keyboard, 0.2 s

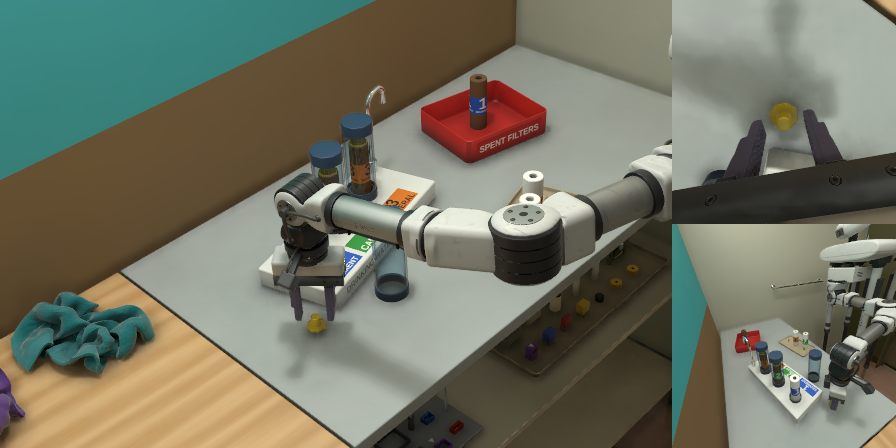R -122 1058 1211, -1 100 0, -100 -1 10, 42. Base. Camera 1949, -5 59 81, 100 8 0

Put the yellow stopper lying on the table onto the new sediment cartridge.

> f9
